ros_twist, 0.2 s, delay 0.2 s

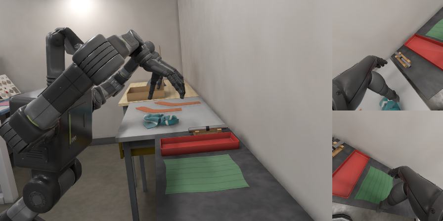R 429 64 1091, 0 -1 -100, 100 0 0, 96, tips 15 -12 123, 21 106 124, 4 106 125, -13 107 122, -28 104 102. L 394 458 1064, 0 -1 -100, -100 0 0, 96, tips 15 12 123, 21 -106 124, 4 -106 125, -13 -107 122, -28 -104 102. Base. Camera 571 -886 1269, -15 96 -24, 99 13 -9

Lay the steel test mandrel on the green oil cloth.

right_twist: {linear: {x: 0.013, y: -0.005, z: -0.005}, angular: {x: 0.01, y: 0.01, z: 0.00}}
right_gripper: {position: 0.096}
right_thumb: {thumb_x: 0.000, thumb_y: 0.000, thumb_z: 0.000}
right_index: {index_x: 0.000, index_y: 0.000, index_z: 0.000}
right_middle: {middle_x: 0.000, middle_y: 0.000, middle_z: 0.000}
right_ring: {ring_x: 0.000, ring_y: 0.000, ring_z: 0.000}
right_little: {little_x: 0.000, little_y: 0.000, little_z: 0.000}
left_twist: {linear: {x: 0.015, y: -0.005, z: -0.002}, angular: {x: 0.01, y: 0.01, z: 0.00}}
left_gripper: {position: 0.096}
left_thumb: {thumb_x: 0.000, thumb_y: 0.000, thumb_z: 0.000}
left_index: {index_x: 0.000, index_y: 0.000, index_z: 0.000}
left_middle: {middle_x: 0.000, middle_y: 0.000, middle_z: 0.000}
left_ring: {ring_x: 0.000, ring_y: 0.000, ring_z: 0.000}
left_little: {little_x: 0.000, little_y: 0.000, little_z: 0.000}
cmd_vel: {linear: {x: 0.003, y: -0.005}, angular: {z: -0.01}}
